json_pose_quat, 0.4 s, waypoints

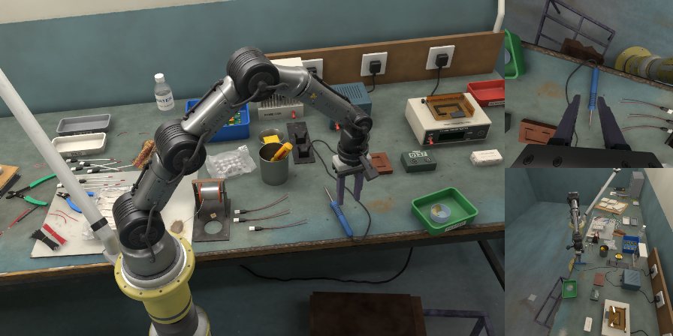R 443 -219 87, 0 -1 -100, -83 56 0, 33. Camera -267 -601 942, 52 52 -68, 65 -75 -7
{"arm": {"position": [0.443, -0.219, 0.087], "rotation": [0.002, 0.470, -0.882, 0.004], "gripper": 0.033}}

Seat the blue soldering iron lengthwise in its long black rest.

{"arm": {"position": [0.433, -0.208, 0.070], "rotation": [0.001, 0.466, -0.885, 0.000]}}
